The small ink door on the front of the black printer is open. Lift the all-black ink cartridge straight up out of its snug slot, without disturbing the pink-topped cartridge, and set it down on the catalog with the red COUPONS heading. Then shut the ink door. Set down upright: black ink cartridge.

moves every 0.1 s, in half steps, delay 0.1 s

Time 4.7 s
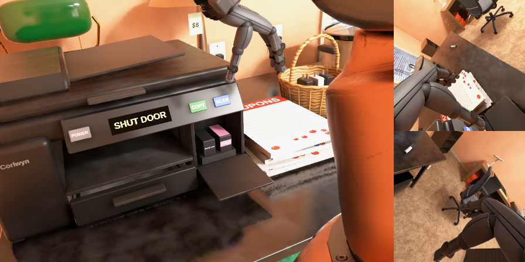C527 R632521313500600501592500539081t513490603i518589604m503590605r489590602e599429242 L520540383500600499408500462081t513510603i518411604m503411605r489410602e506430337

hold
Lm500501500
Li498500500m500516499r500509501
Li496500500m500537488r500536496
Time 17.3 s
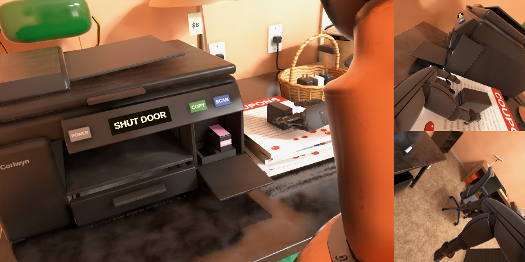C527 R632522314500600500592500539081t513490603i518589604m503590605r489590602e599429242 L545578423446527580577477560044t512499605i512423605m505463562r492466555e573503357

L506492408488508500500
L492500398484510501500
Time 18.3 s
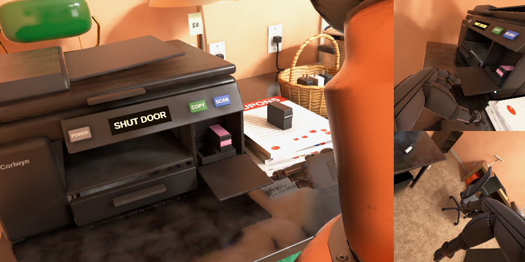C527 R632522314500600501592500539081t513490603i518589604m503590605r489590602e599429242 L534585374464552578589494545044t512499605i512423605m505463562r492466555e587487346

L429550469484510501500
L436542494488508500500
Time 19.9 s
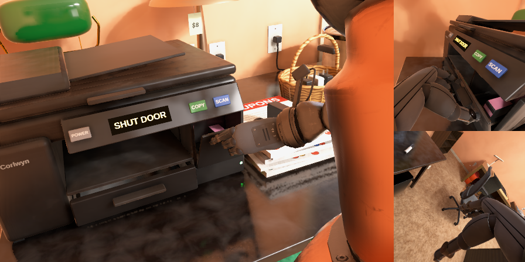C527 R632522314500600501592500539081t513490603i518589604m503590605r489590602e599429242 L509571387467550580592500538043t512499605i513422606m505463563r492466555e581482351

L489490526508500504500
L491494520504500502500
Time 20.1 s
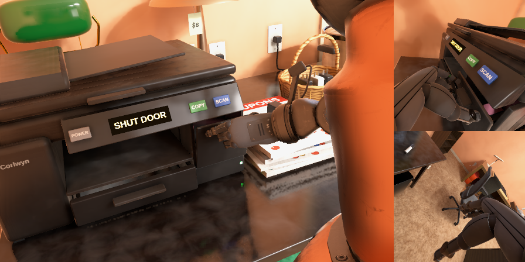C527 R632522314500600501592500539081t513490603i518589604m503590605r489590602e599429242 L507569391466545583592500538044t512499605i513422606m505463563r492466555e580483351

L493496514
hold
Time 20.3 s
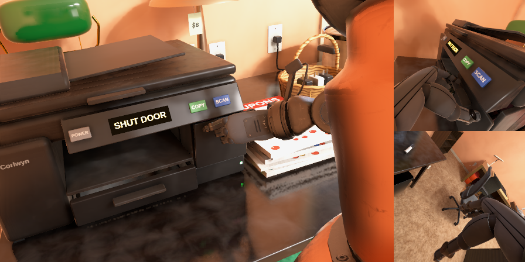C527 R632522314500600501592500539081t513490603i518589604m503590605r489590602e599429242 L506568393466543583592500538044t512499605i513422606m505463563r492466555e580484352

L500498502502500500500
hold
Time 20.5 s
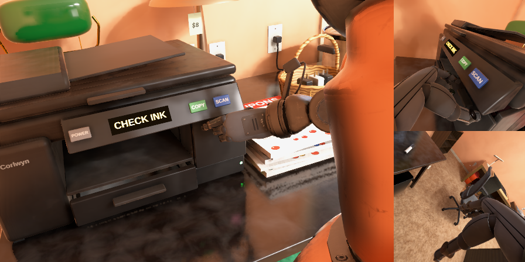C527 R632522314500600501592500539081t513490603i518589604m503590605r489590602e599429242 L506568394465543584592500538044t512499605i513422606m505463563r492466555e579484352

hold
L510498488t500508499i500492499
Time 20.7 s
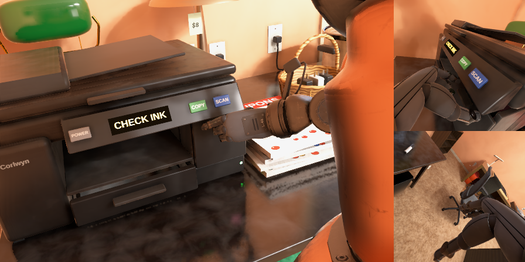C527 R632522314500600501592500539081t513490603i518589604m503590605r489590602e599429242 L506568394465542584592500538044t512499605i513422606m505463563r492466555e579484352

L523496473t500512498i500489498e510488490
L538494456
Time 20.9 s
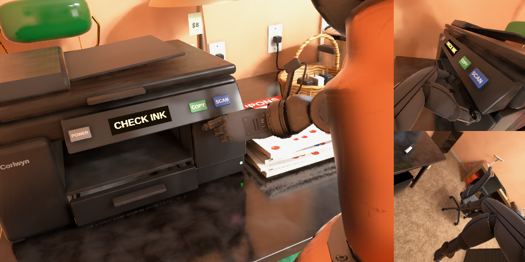C527 R632522314500600500592500539081t513490603i518589604m503590605r489590602e599429242 L507567393465542584592500538046t512501605i513420606m505463563r492466555e580483352

L546492444t500505499
L548492442
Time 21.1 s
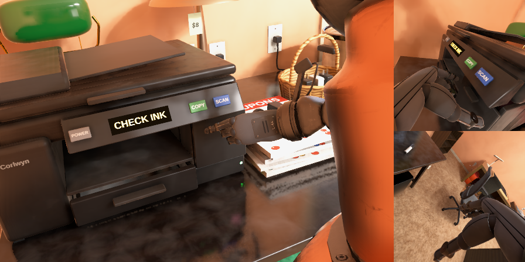C527 R632522314500600501592500539081t513490603i518589604m503590605r489590602e599429242 L511567389465542584592500538058t512509603i513412604m505463563r492466555e582481350

L546492448
L533494463
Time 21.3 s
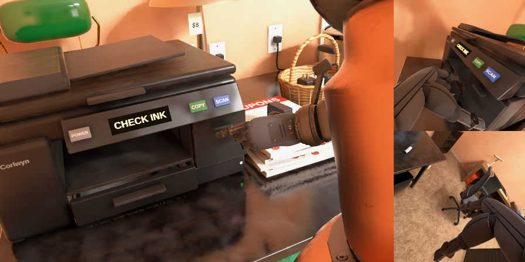C527 R632522314500600501592500539081t513490603i518589604m503590605r489590602e599429242 L516566383466542584592500538061t512510603i513411604m505463563r492466555e585479346

L519496477
L510498490
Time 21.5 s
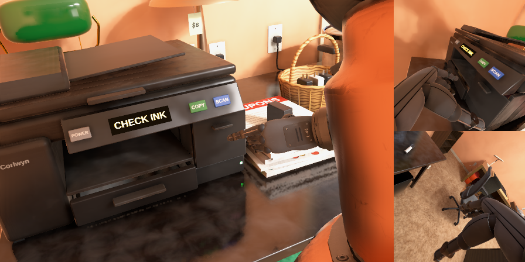C527 R632522314500600501592500539081t513490603i518589604m503590605r489590602e599429242 L520565378465542584592500538061t512510603i513411604m505463563r492466555e587478343

hold
hold
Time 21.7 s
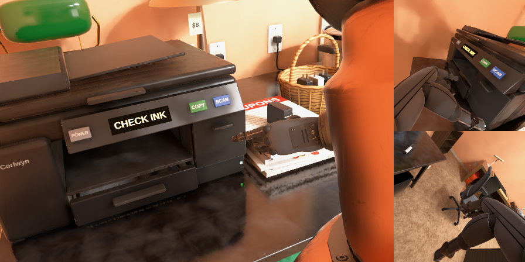C527 R632522314500600501592500539081t513490603i518589604m503590605r489590602e599429242 L521565377466542584592500538060t512510603i513411604m505463563r492466555e588478342

L498500500
hold
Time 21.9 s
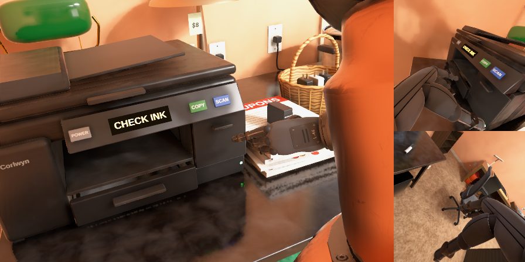C527 R632522314500600501592500539081t513490603i518589604m503590605r489590602e599429242 L521565377465542584592500538060t512510603i513411604m505463563r492466555e588477342

hold
hold
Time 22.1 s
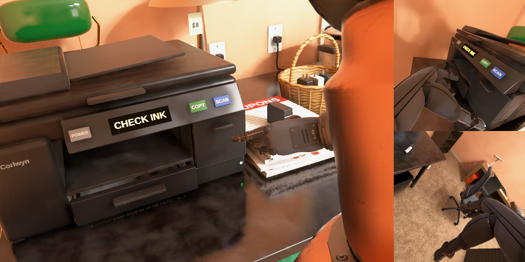C527 R632522314500600501592500539081t513490603i518589604m503590605r489590602e599429242 L521565377465542584592500538060t512510603i513411604m505463563r492466555e588478342

hold
hold
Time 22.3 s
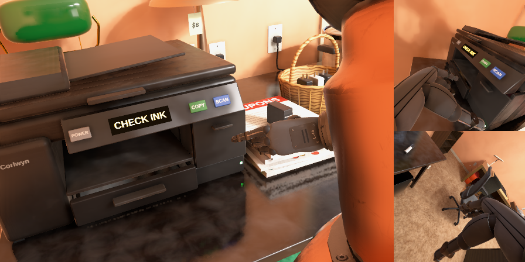C527 R632522314500600501592500539081t513490603i518589604m503590605r489590602e599429242 L521565377465542584592500538060t512510603i513411604m505463563r492466555e588478342

hold
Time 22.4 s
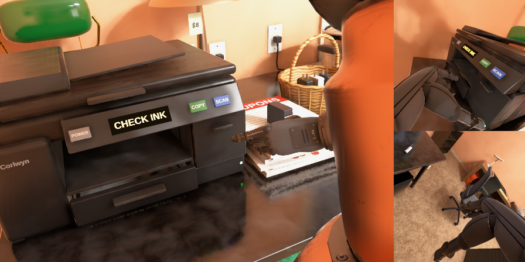C527 R632522314500600501592500539081t513490603i518589604m503590605r489590602e599429242 L521565377465542584592500538060t512510603i513411604m505463563r492466555e588478342

hold
hold
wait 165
done
